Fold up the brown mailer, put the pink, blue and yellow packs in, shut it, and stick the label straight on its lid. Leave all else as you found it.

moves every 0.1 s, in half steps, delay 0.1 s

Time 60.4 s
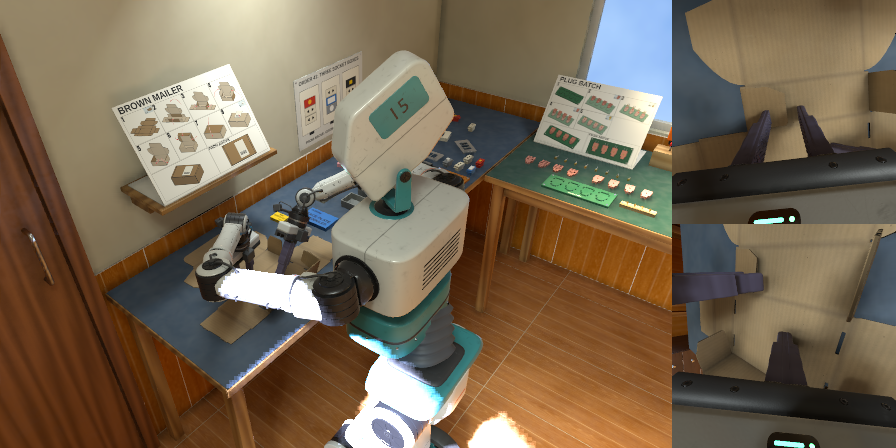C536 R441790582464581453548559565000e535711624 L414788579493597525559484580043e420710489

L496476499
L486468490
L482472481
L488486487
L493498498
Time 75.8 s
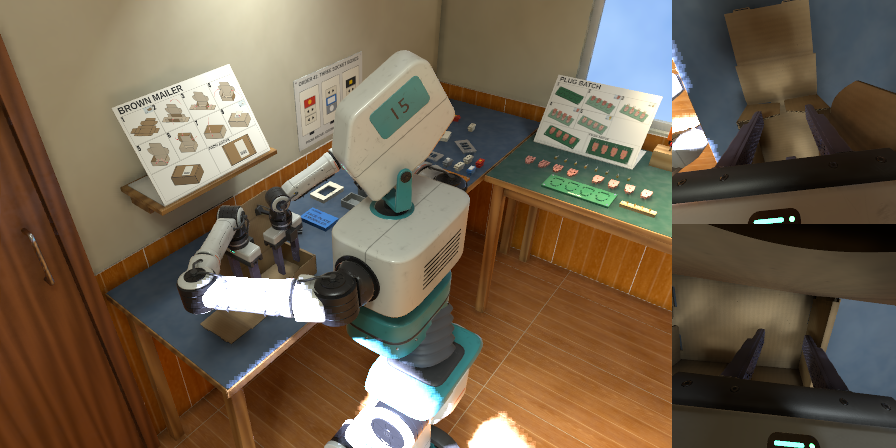C536 R450785588504600506560493580061e511690610 L423774553504600508420498560067e414704474

R499508502494500502500
R496502501494500502500
R496502501
R496504501
hold
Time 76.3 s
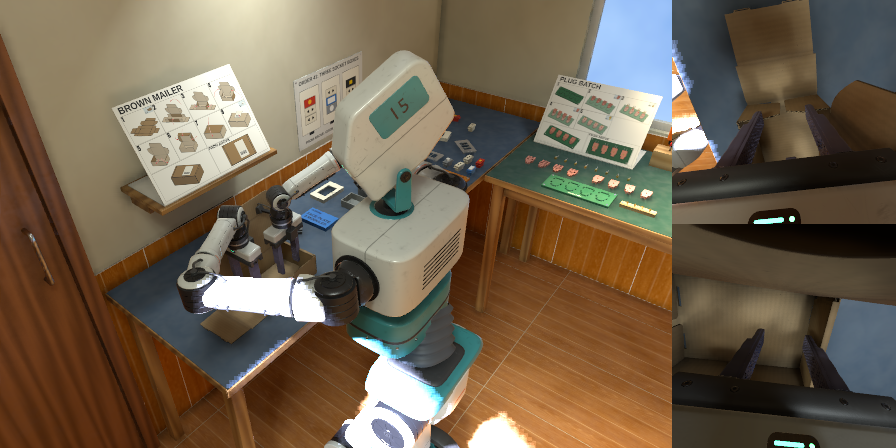C536 R450784588503600503560496580062e512689611 L423774553504600508420499560067e414704474

hold
R490500488486500508479 L498526492
R487494477474500516461 L499508490494502495505
R485496471471500521500 L497490478501510502500
R486504469469500522460 L497476463509520510504
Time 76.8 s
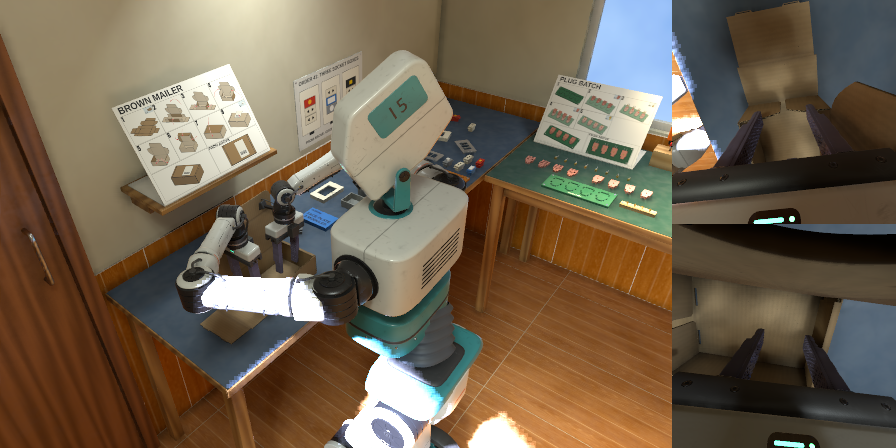C536 R447783584492599489559513579062e519691617 L423773551504600507422499563069e414703471

R490502474469500522500 L490470455515532514500
R492506480469500522460 L485482452514546512497
R493514483471502521477 L479498458507554508500
R495520485471500521500 L474510464498556507493
R496524489473500521500 L472514471495558506500
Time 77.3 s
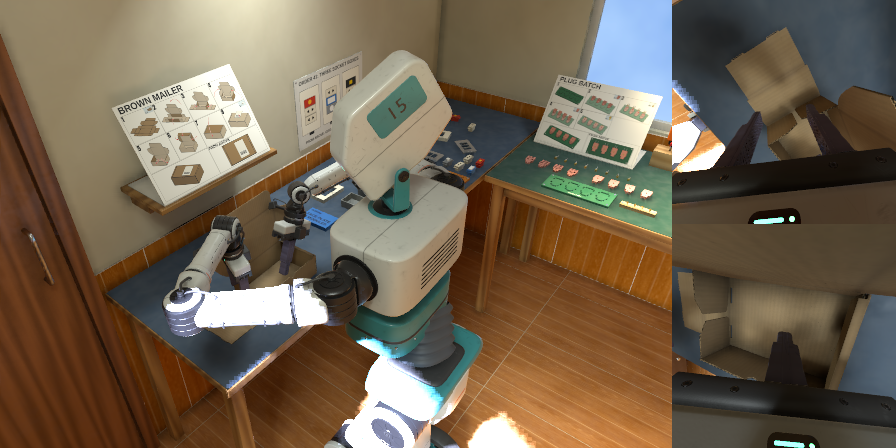C536 R445785578475590465554543572000e529700623 L419769540499599517452485586066e412701455

R498526494476502518500 L472518471494558506500
R502530499486500510500e522532504 L472522471494558506500
R507534502 L471524473494558506496
R509536501500500500500 L470532476496558507500
R511546503 L471540480498558507500
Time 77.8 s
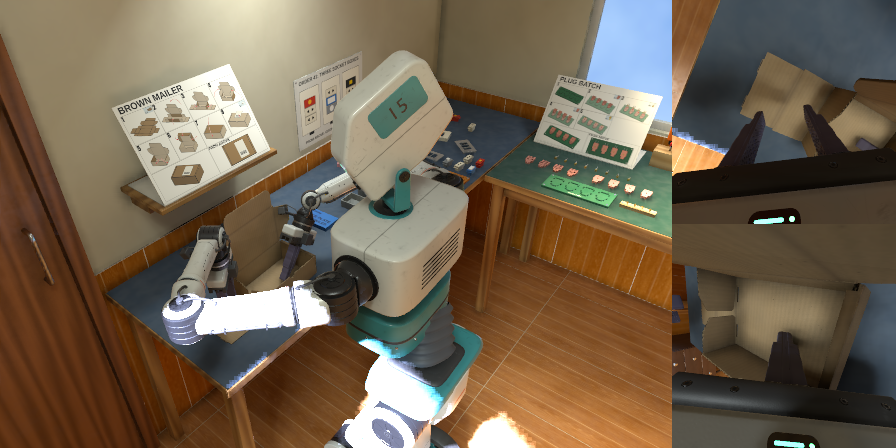C536 R445790577464580452548560564000e538710625 L410776532501599512512488599062e413703450

R511548503 L472548483499558509500
L475554487499556511500
L476554491499550509500
L479546492500540506500
L487526498501524504500
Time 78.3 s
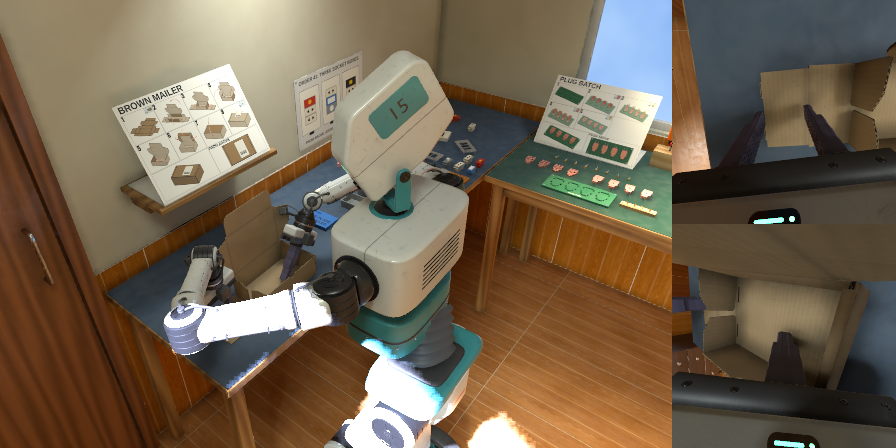C536 R445790578463579451547561564000e539711625 L405788528499599511555492583062e413707448

hold
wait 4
L499502502
hold
hold
L496506499498498501500
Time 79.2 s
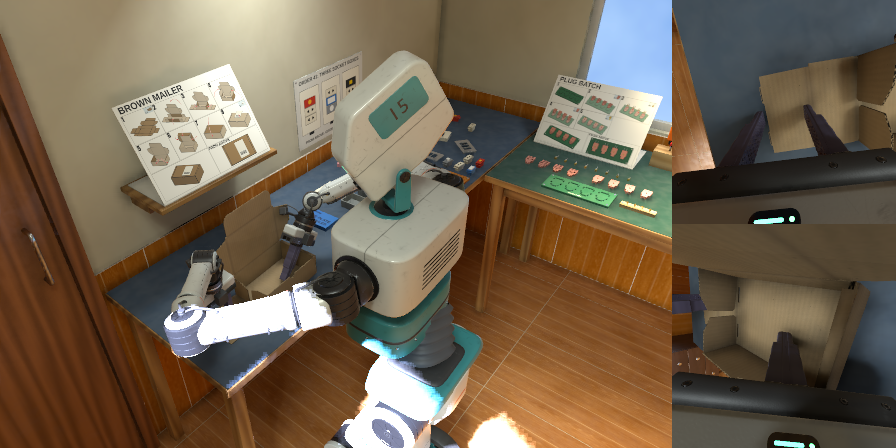C536 R445790578463579451547561563000e539711625 L404789528498599512561492579062e414708447

L496512499
L498516501
L499516502500500500500e499498504
L502510506
L505510511
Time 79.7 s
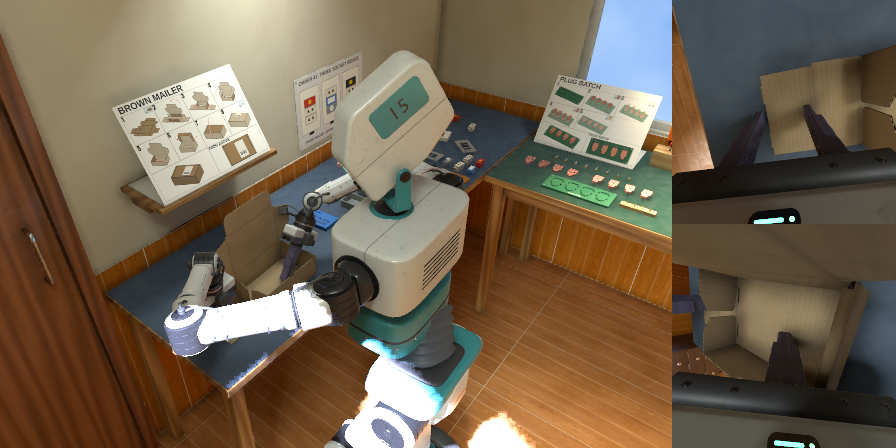C536 R445790578463579451547561563000e539711625 L404791527497599511560493580063e413707448

L508510514
L510508518
L509500516
L507490510
L508482512
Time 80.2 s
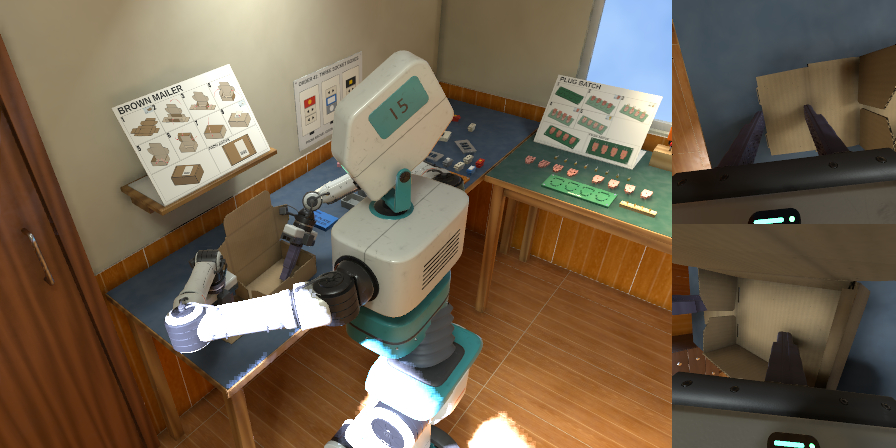C536 R445790578463579451547561563000e539711625 L404790529496599510560495580063e413707450

L508480514
L511478515
L512476519
L516476524
L519474528503500497500
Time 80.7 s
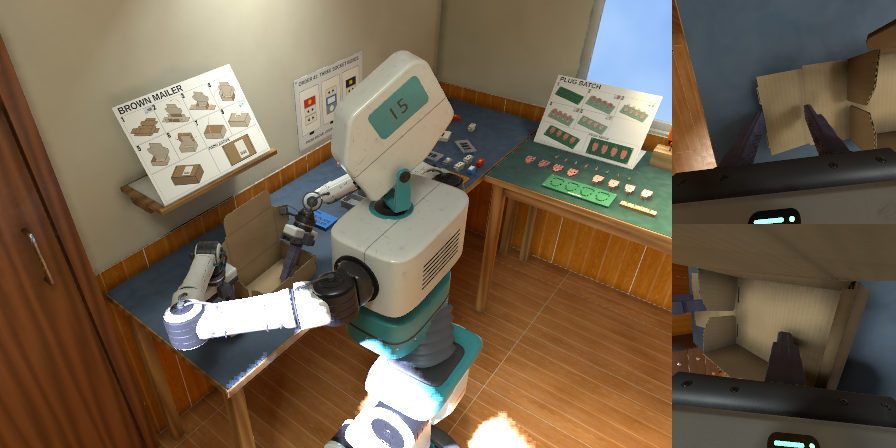C536 R445790578463579451547561563000e539711625 L406783530496599509560495580064e413705450

L523476533
L522482531
L512502517
L495520497
L485530484
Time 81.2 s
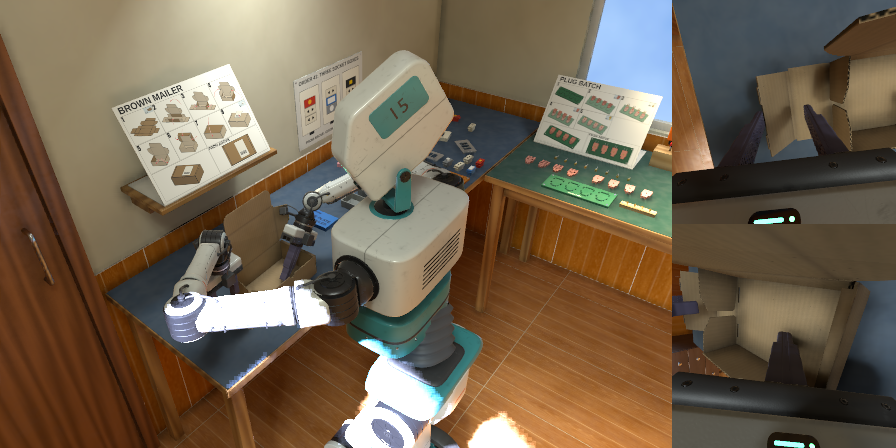C536 R445790578463579451547561563000e539711625 L408780533496599510560494580063e413704452

L484534482
L482534481
L482532481
L488532487
L492530494
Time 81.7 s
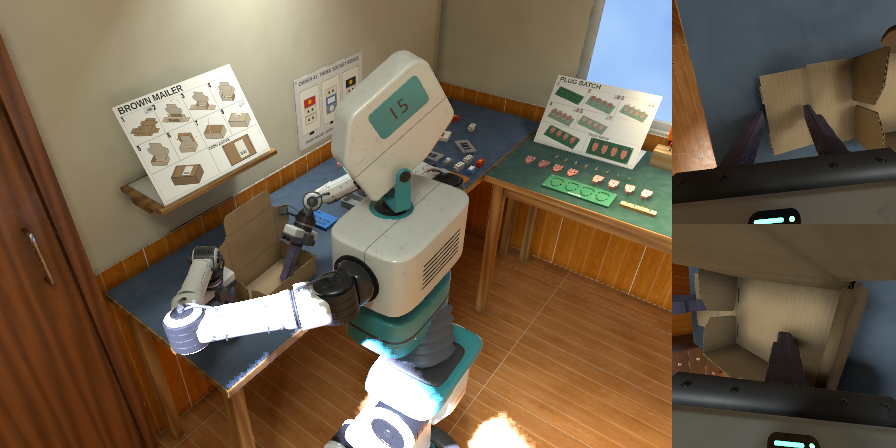C536 R445790578463579451547561563000e539711625 L404788527497599511560493580062e413707447

L496520499
hold
hold
L503502510
L510496518
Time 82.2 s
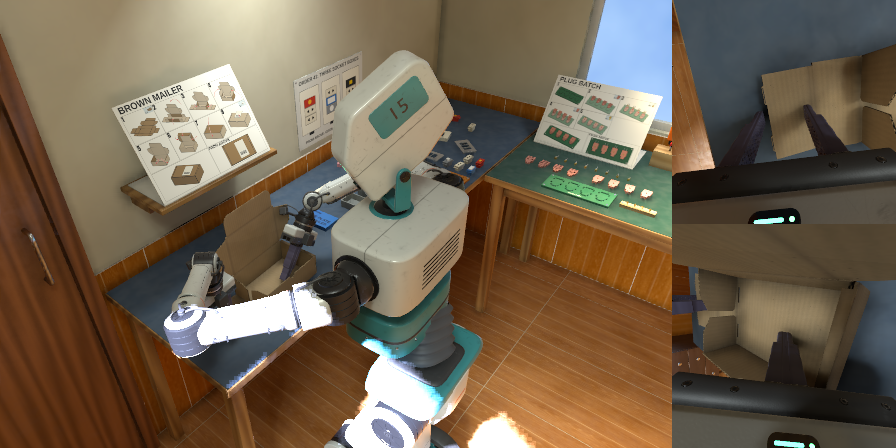C536 R445790578463579451547561563000e539711625 L404790528497599511560493580062e414708447

L510484518
L507472515501500498500
L510466518506500494500
L513466523508500493500
L514472527508502493500
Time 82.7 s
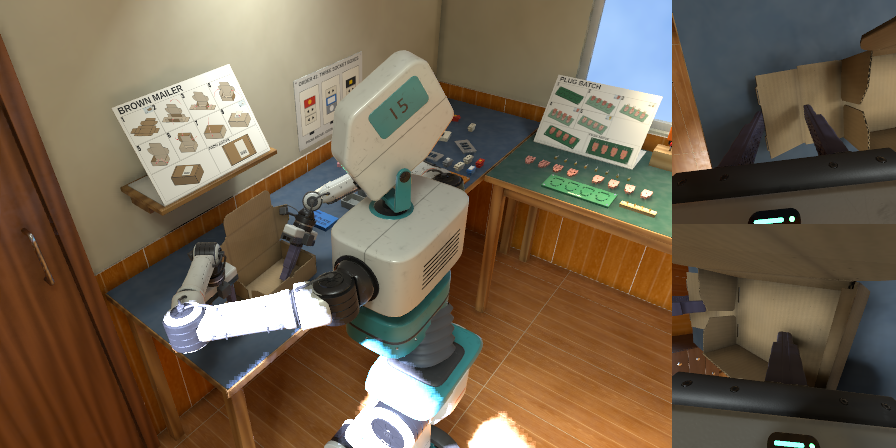C536 R445790578463579451547561563000e539711625 L407783531499599514559489580063e413706448

L518482530506502494500
L521504535504500493500
L525524540503500491500
L523536535502502493500
L517532528502502493500
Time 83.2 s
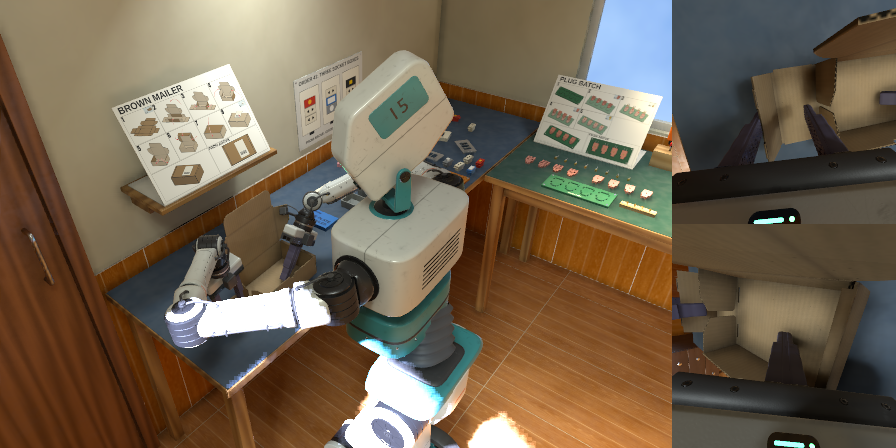C536 R445790578463579451547561563000e539711625 L413783540505598518559483579063e413707454

L513508523508500491500
L508482519514500490500e500496481
L508458520517500488500e499486477
L514454525517502487500
L518458530514502490500
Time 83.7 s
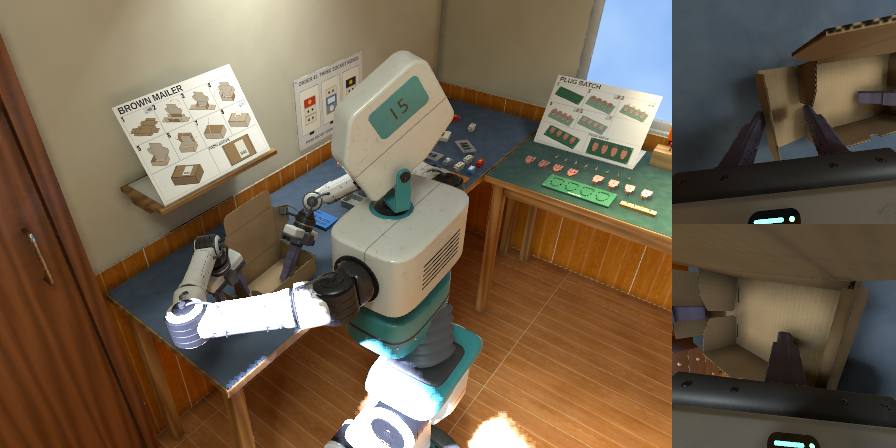C536 R445790578463579451547561563000e539711625 L416777544514595528557469576063e413706451

L521462535512500492500
L525470540
L525478542
L525486542
L525494542498500501500
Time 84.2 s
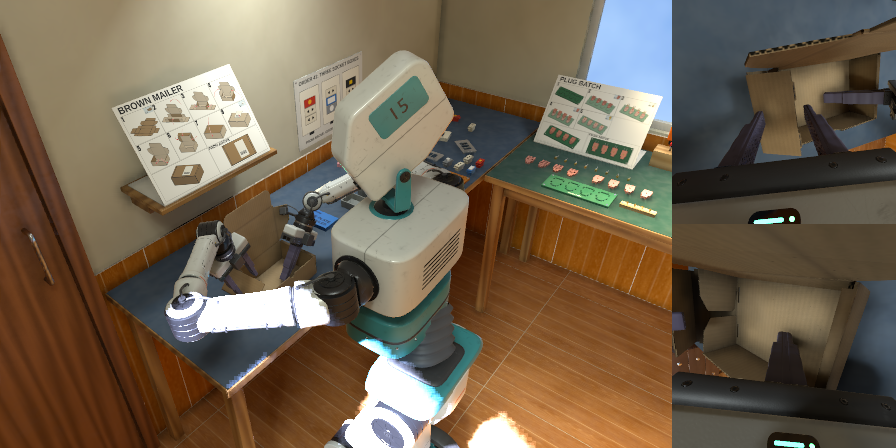C536 R445790578463579451547561563000e539711625 L423768553517593532556464575062e412705457

L526500544495500504500
L525506542493500504500
L522514539492500507500
L518522532490500507500
L511534524488500508500
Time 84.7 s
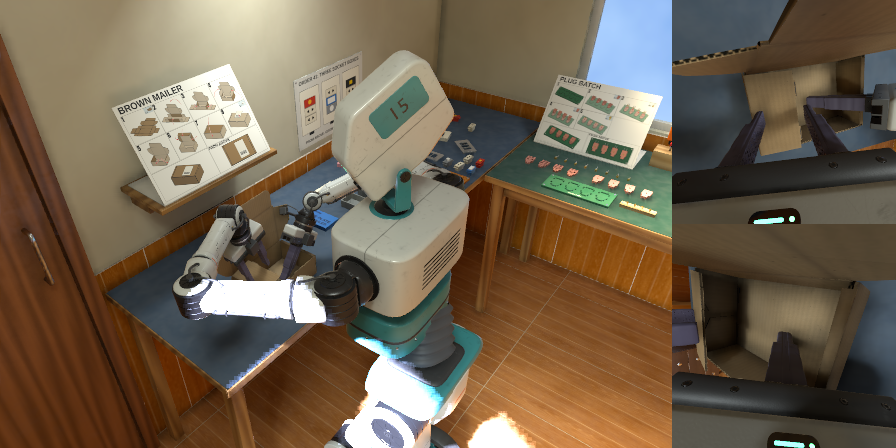C536 R445790578463579452547561563000e539711625 L430769563511596524557474578063e414703472

L510546520489500505500
L506554513488502502500
L499552504487502498500
L496546501487502500500
L494542500487500506500
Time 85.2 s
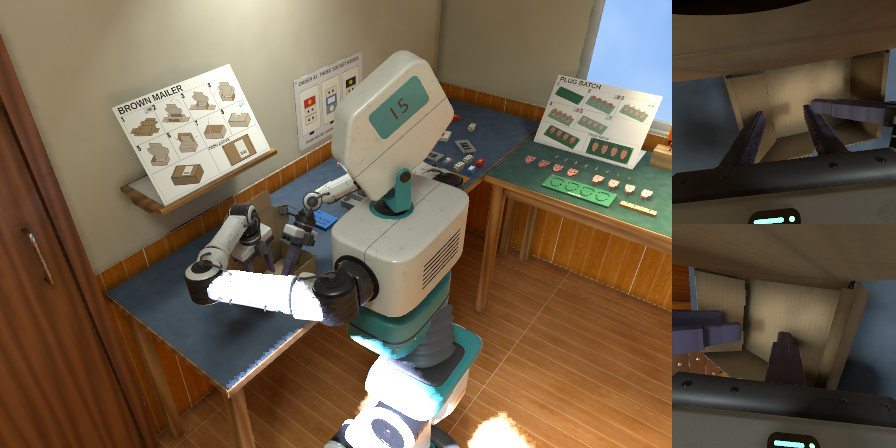C536 R445790578463579451547561563000e539711625 L432779565509599512559485579062e417706483

L489532493483500512500
L485520484479500515500
L479508479481500514500
L475502474485498511500
L473502475488498508500
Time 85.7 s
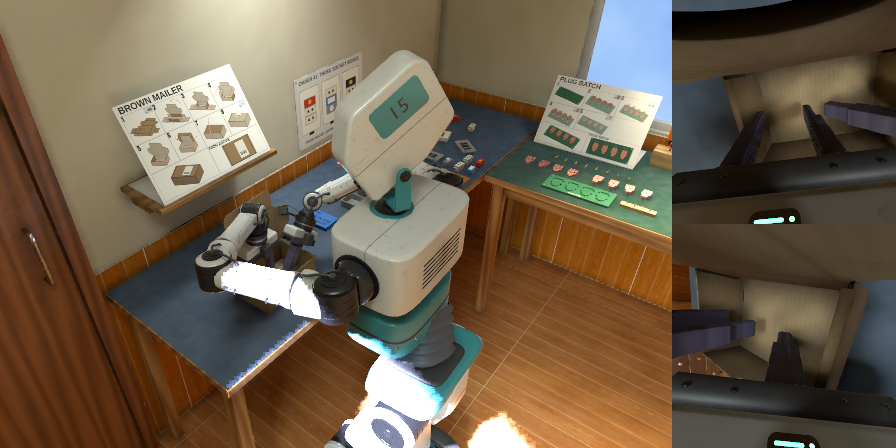C536 R445790578462579451547562563000e539711625 L431783563498600498560502580060e420704491

L477504478
L480514483
L481524485495498504500
L481536485
L481546485
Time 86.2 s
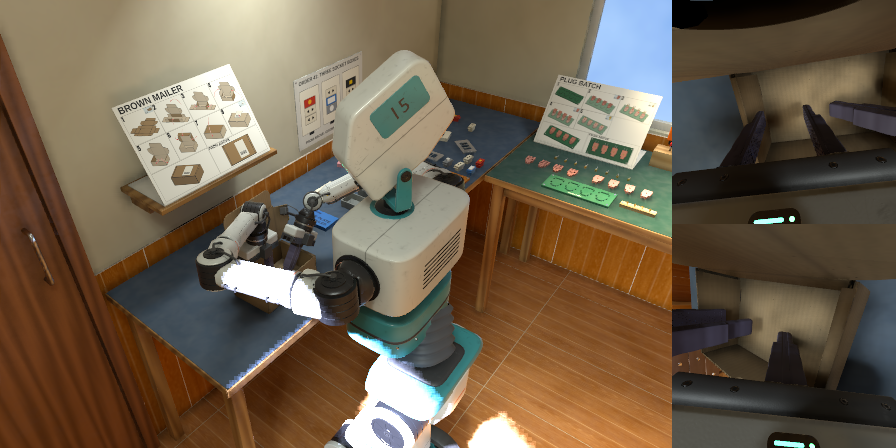C536 R445790578462579451547562563000e539711625 L430783562497600497560505580060e420704491

L480544483
L480534481
L483524486499498498500
L489514491
L490508495501498498500
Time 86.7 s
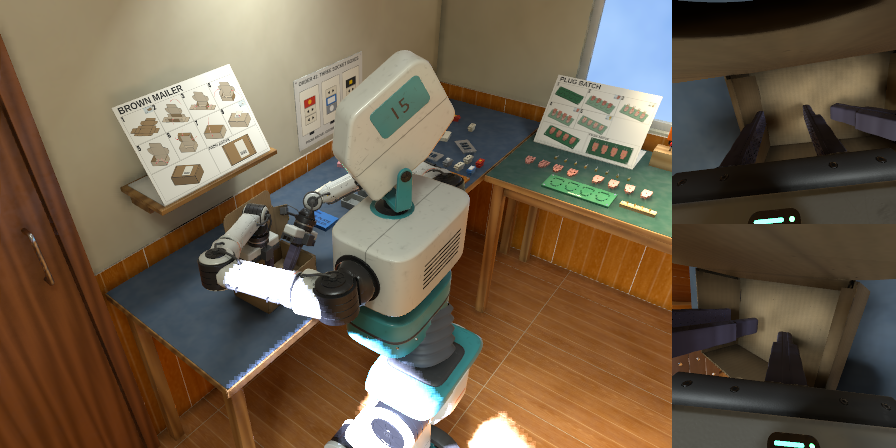C536 R445790578462579451547562563000e539712625 L430785563496600496560505580060e421705492

L493502498501500496500
L493500496
hold
hold
L491494497498498501500
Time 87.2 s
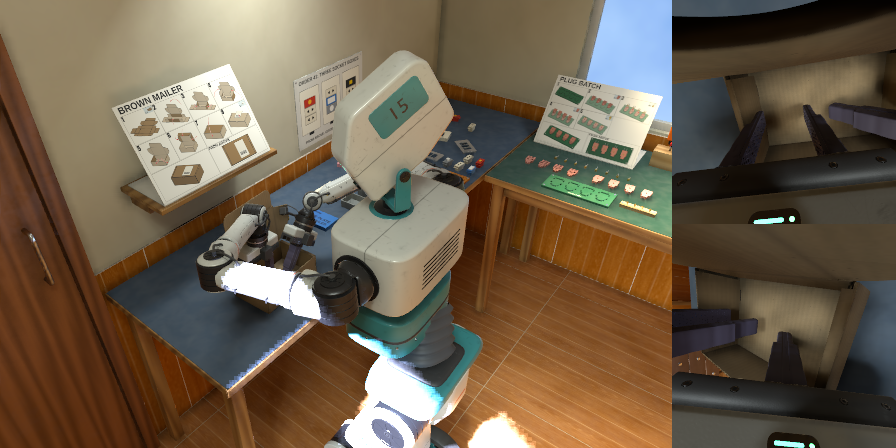C536 R445790578463579451547561563000e539711625 L431785563498600498560503580061e421705491

L490486495497498503500
L486484488495500504500
L483490484495500504500
L483496486
L481496485494498502500
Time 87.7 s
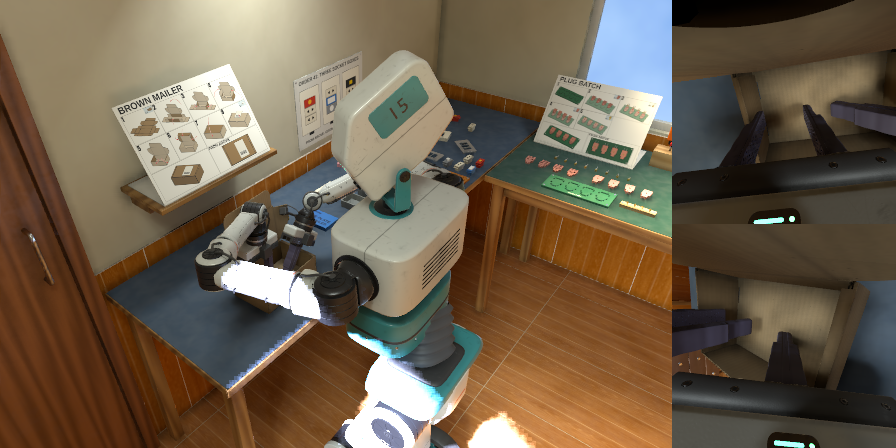C536 R445790578463579451547562563000e539711625 L430783562497600497560505580060e420704491

hold
hold
L483508486
L484522488
L484534488495498504500
L484542488
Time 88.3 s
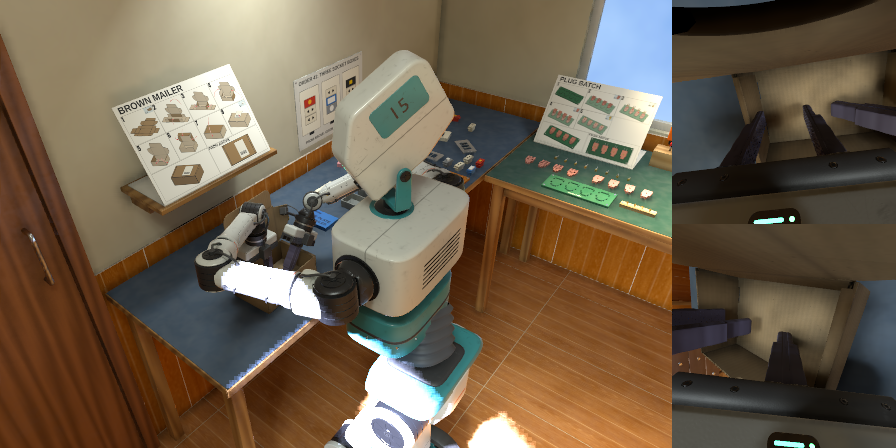C536 R445790578462579451547562563000e539711625 L430783562497600497560505580060e420705491

L483538484
L483532486
L486522490499500498500
L490514495503500495500
L494506500
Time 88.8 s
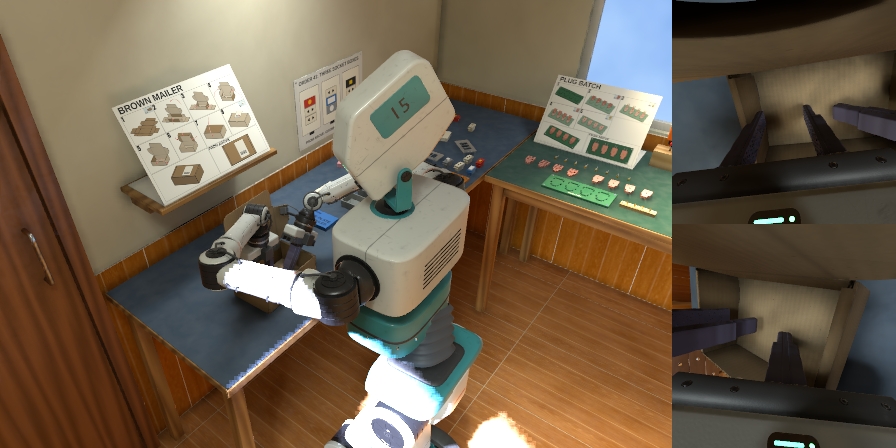C536 R445790578462579451547562563000e539712625 L430785562495600495560507580060e421705493

L494500502505498494500
L494500502
hold
L494502500
hold
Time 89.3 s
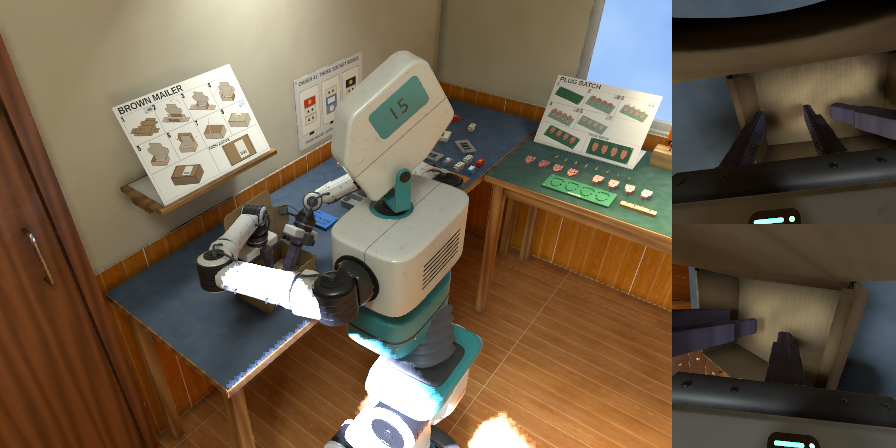C536 R445790578463579451547561563000e539711625 L430785562498600497560504580062e421705491

R511544503 L494498500
R506524500 L496480501503500497500
R501502502 L501456502507500496500
R504476507508498493500 L507428502510500493500
R510450520510498493510 L513414496508500493500
R523422535514500492507 L511424482507496496500
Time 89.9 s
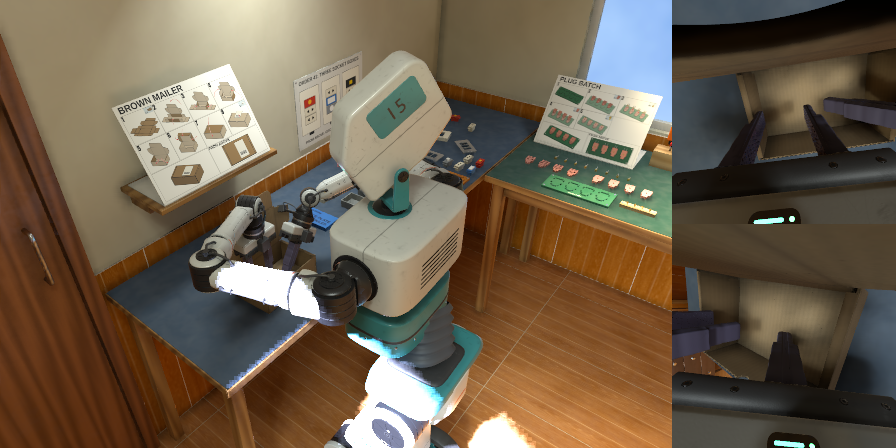C536 R446784580467583455550556566000e539706626 L432770562502600503560496580062e418699486

R536408550522502489518e513464509 L507448469505492496500e485472457
R543412558528502487500e525416507 L501472441505484494500e480484433
R551426564530504489521e511428503 L497490415503474495500e478494408
R561448563527504492500e548440506 L495498395503468497500
R578478564519504494506e569456508 L495498387503466497500
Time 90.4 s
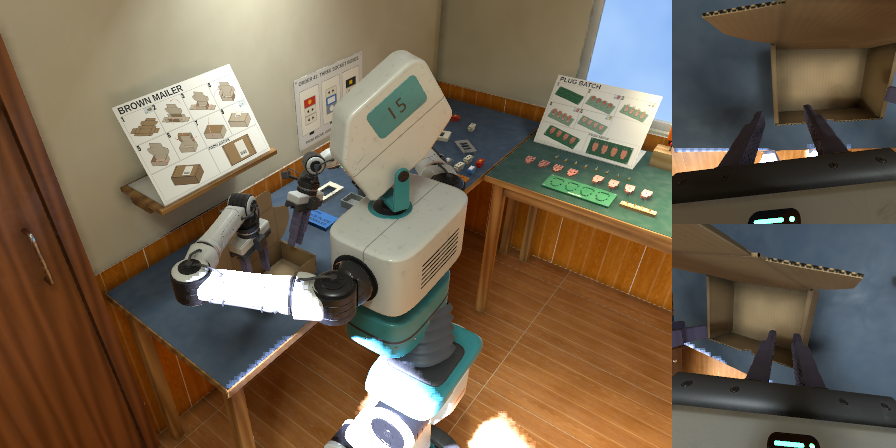C536 R459763595474594477556534576026e549688629 L432762544504600509543490590062e412695464

R592488568518502497500e588482509 L495498382503464497500
R601496572518502497507e600500505 L494498383503464495500
R604498573516502497500e604504498 L494498385503464495500
R599498570516502497503 L494498391501466496497
R580498555511500496500 L497500413501474498500
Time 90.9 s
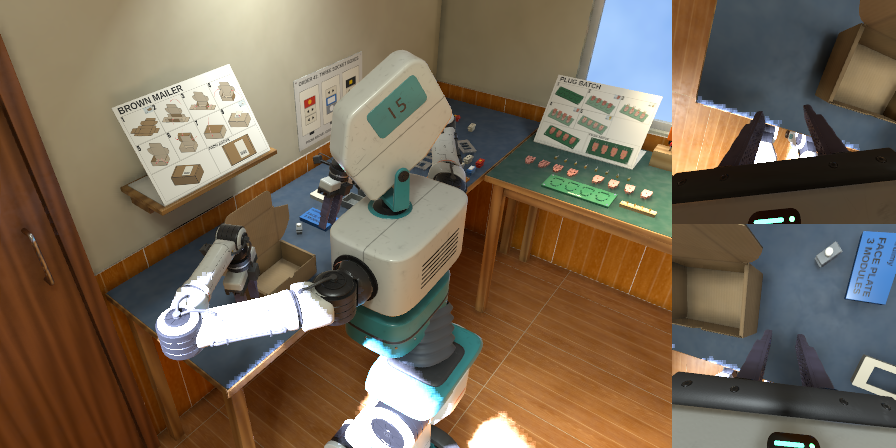C536 R486761614475596493558521578042e577687629 L430761512503599515511485598062e418696428

R556500539509500495500 L498500440499482498500
R529502520 L497502470
L497502490
R501502502
R501502502500500500500 L500502500500498500500
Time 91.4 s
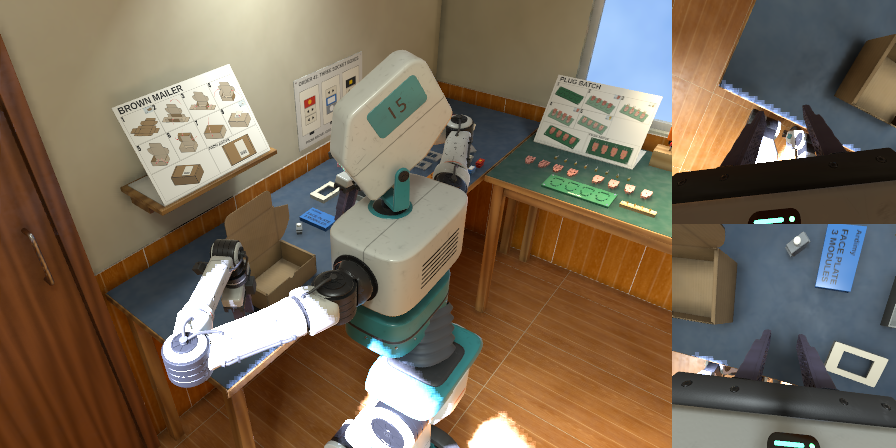C536 R494761619477597496559517579042e584689627 L430761504503599515503485599059e422696419

hold
L500500500500500500500
hold
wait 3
R501498498 L501500498
hold
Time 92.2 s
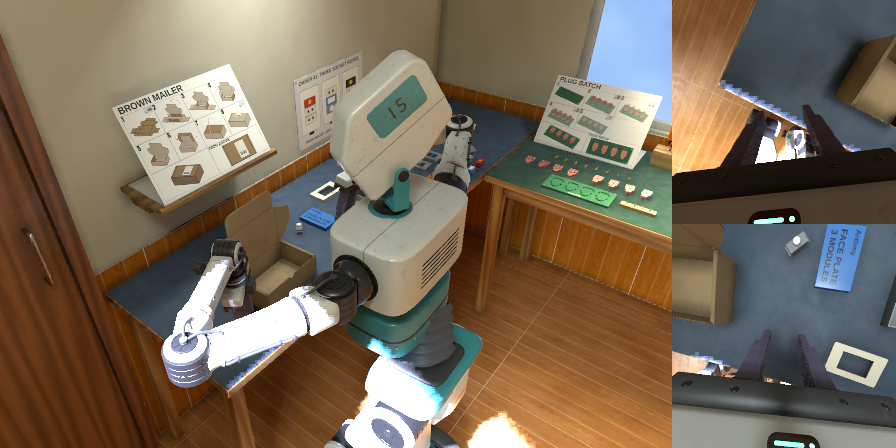C536 R494761619476597496559517579042e584689627 L430761504502599515502485599059e422696419

R502498499
hold
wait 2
B500500498
B500500492
B500500485
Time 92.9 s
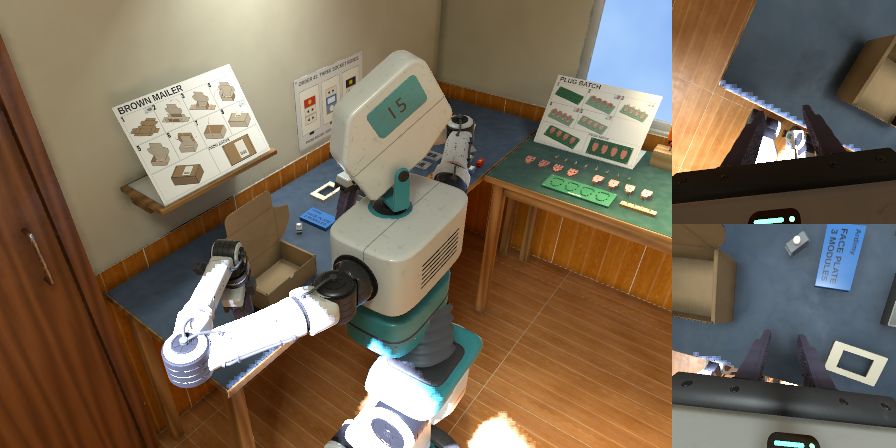C536 R495760619476597497559517579042e586689627 L430761504502599515503485599059e422696420

B500500478
B500500471
R502500501 B500500464
B500500458
L501500502 B500500453
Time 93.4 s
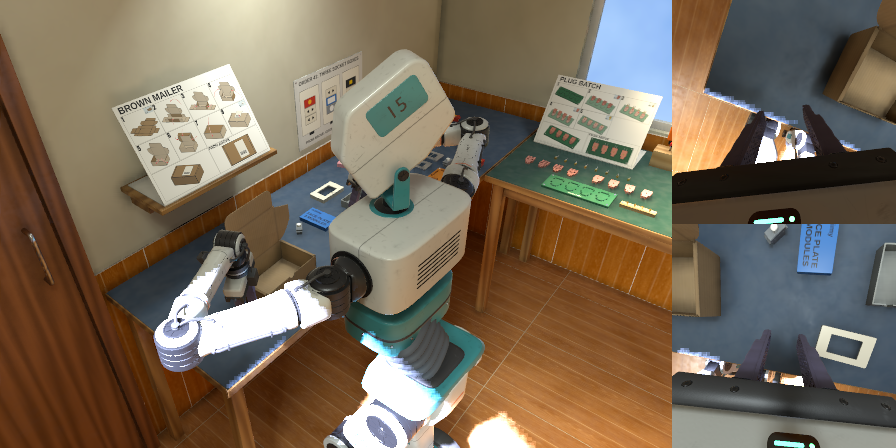C536 R508760623476597499567517572042e602689620 L431761516504599515513485598059e413696434

B500500447
B500500441
B500500436
B500500433
B500500429
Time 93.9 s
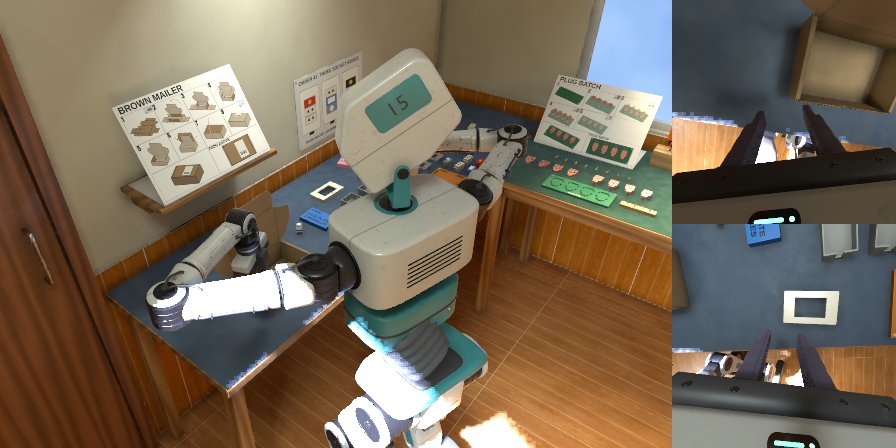C536 R537760626476597504581517555042e628689601 L438761539507599513535485593059e402696465

R502500499 B500500425
B500500422
B500500421
B500500419
B500500418
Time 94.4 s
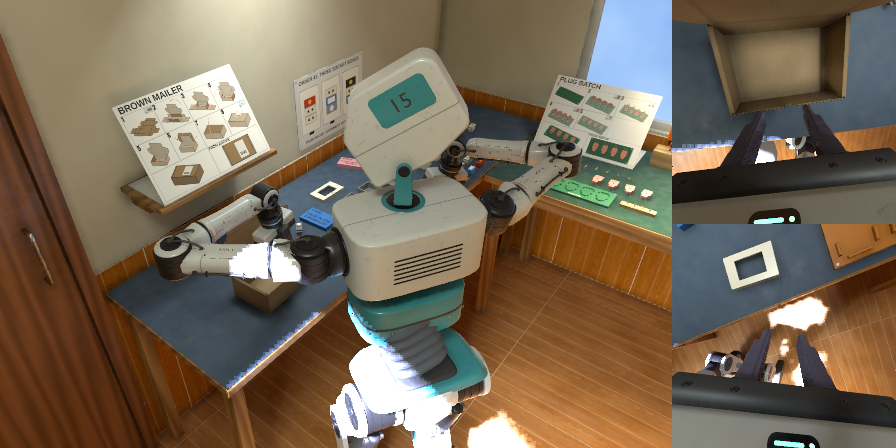C536 R575760620479597511594517529042e655689569 L454761566511599511560485578059e398696506

B500500418
B500500418
B500500419
B500500420
B500500423
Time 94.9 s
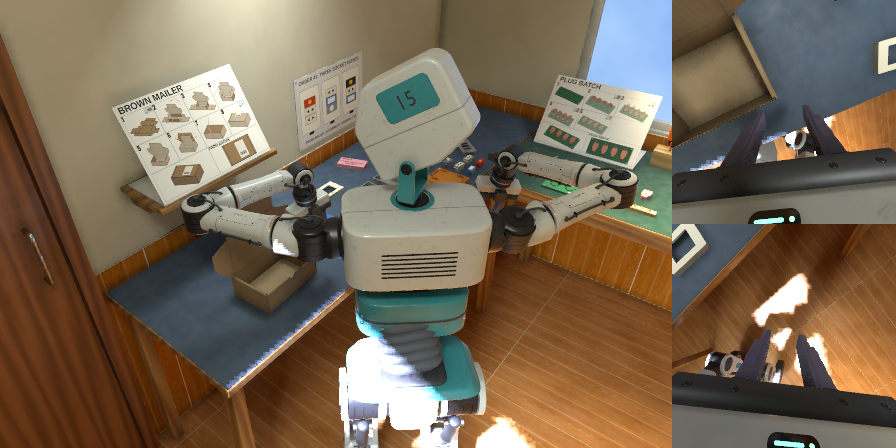C536 R611760602483597517598517498042e671689528 L480761588514599507582485556059e408696549

B500500426
B500500429
B500500432
B500500437
B500500442
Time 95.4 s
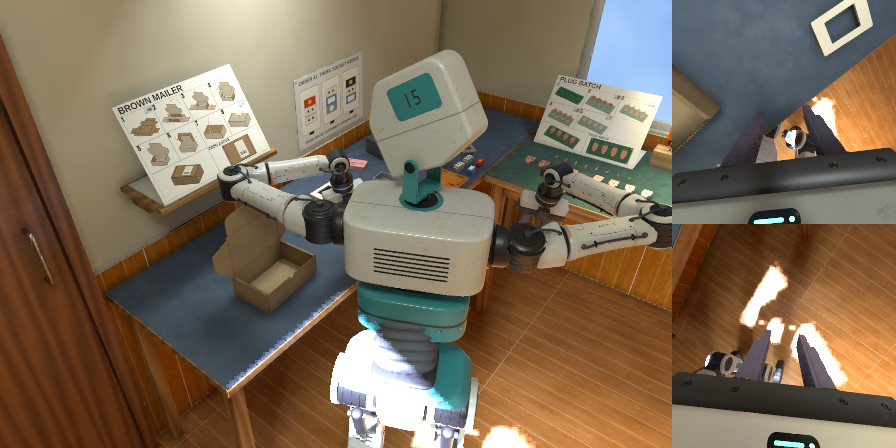C536 R637760577489597521594517471042e675689491 L507761600515599503594485531059e426696582

R498500501 B500500447
B500500452
B500500458
B500500465
B500500472
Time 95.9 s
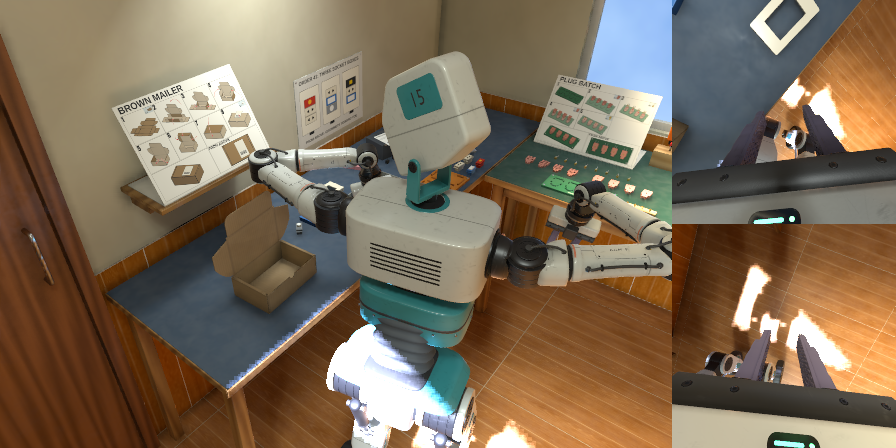C536 R649760559493597523588517455042e672689470 L525761603515599500598485514059e440696597

R501500502 B500500478
L498500501 B500500485
R499500502 B500500493
B502500498
B508500500
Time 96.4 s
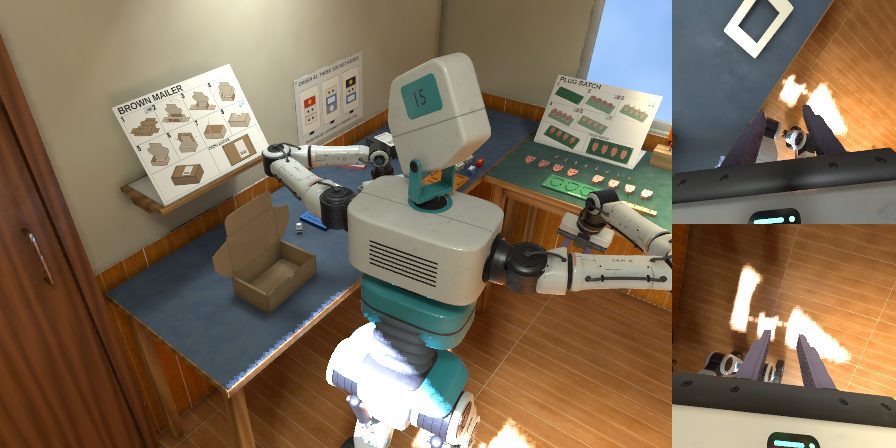C536 R654760551494597523584517449042e670689461 L533761604515599499599485507059e448696604

L500500500 B518500500
B527500500
B536500500
B543500500
B550500501
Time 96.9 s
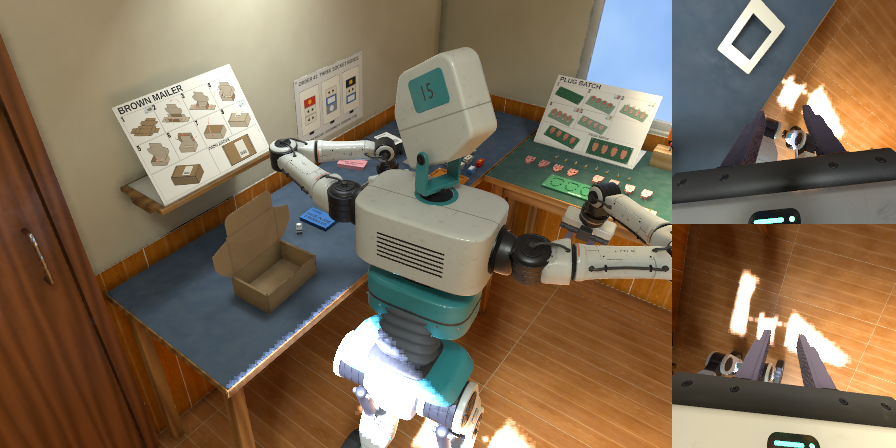C536 R660760560494597523584517449042e676689471 L539761613516599499599485507059e453696613

B556500501
B561500500
B564500500
R500502500 B566500500
B567500501
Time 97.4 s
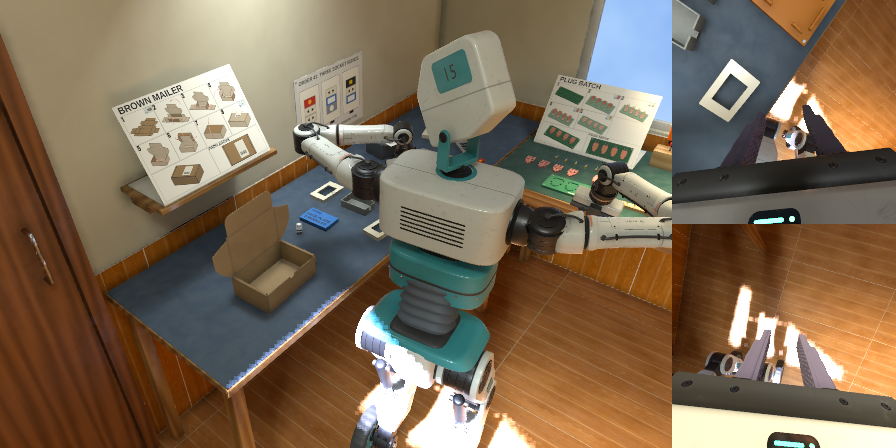C536 R676760587494597523584517449042e693689498 L556761640515599499599485507059e470696640

B568500501
B566500500
B563500500
B560500500
B555500501
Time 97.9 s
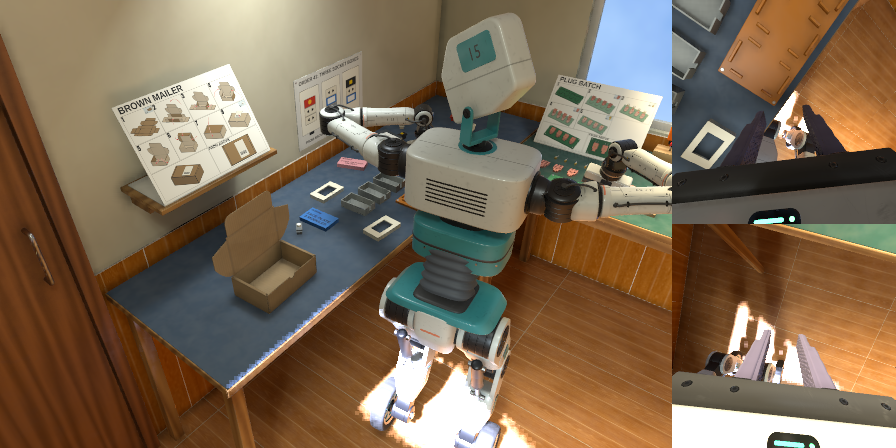C536 R698761622494597523584517449042e716689535 L577761675515599499599485507059e493696677

B548500501
B541500500
B534500500
B525500500
B516500500
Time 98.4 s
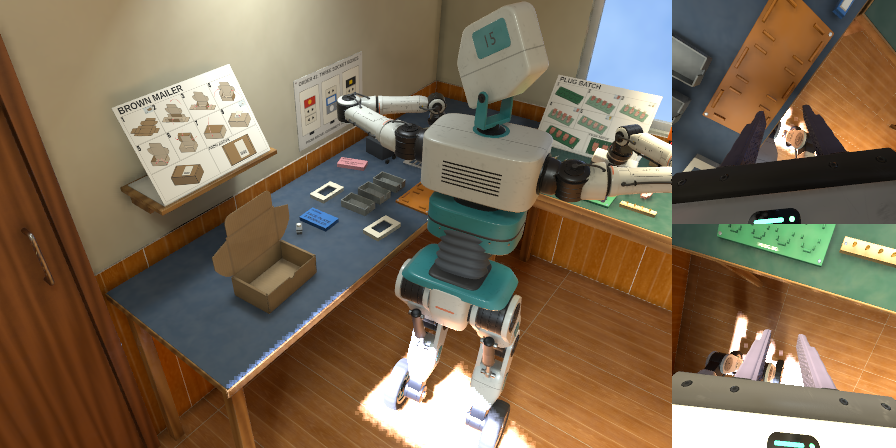C536 R710761642494597523584517449042e727689553 L589761695515599499599485507059e504696695

B507500500
hold
hold
L477502515501492502503
L455506537501482504506
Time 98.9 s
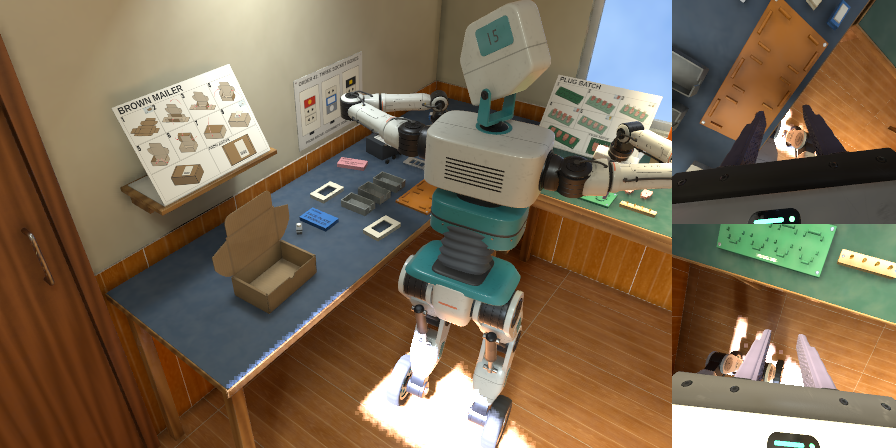C536 R712760644494597523584517449042e728689555 L590761697515599499599485508059e504696695

L431510555502474506500
L414512566503466510510
L405512571503464510500
L403512572505464509503
L403514573505462509500
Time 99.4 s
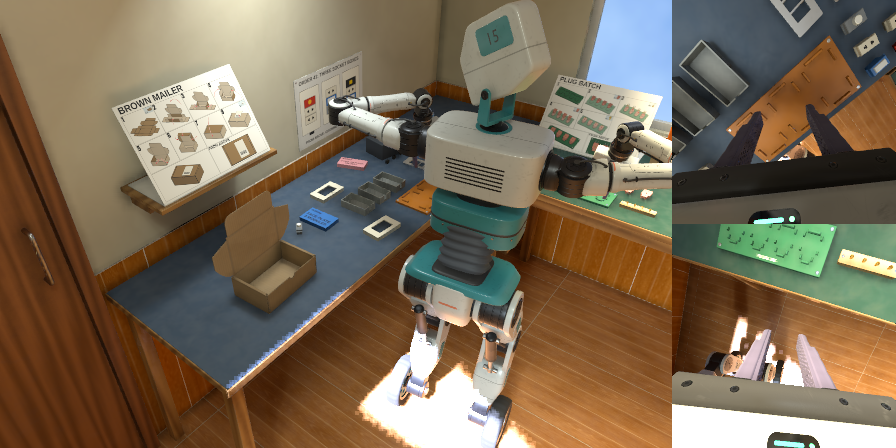C536 R712760644494597523584517449042e728689555 L571763712509600504594490533069e494697686

L403512573503462510504
L403512573504464511500
L403512572505464511503
L403512572505462511500
L403512572505462509504
